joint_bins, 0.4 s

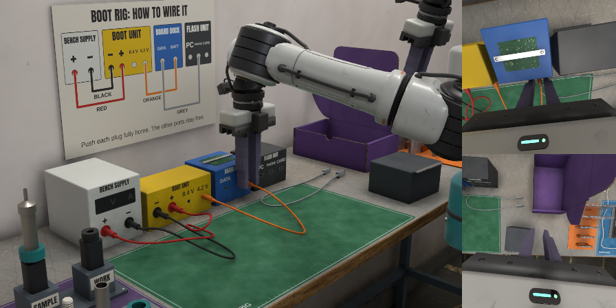R joints 145 45 -120 115 -64 80 -120, 425 -200 218, 25 0 -97, 0 -100 0, 23. L joints 106 26 -115 72 110 -78 47, 561 178 44, 0 -1 -100, 10 -99 0, 23. Torso joints 283. Base. Camera -362 991 485, 74 -61 -29, -64 -77 -1

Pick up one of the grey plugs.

106 92 117 98 130 117 184 45 147 132 129 137 137 116 132 45 128 128 128 128
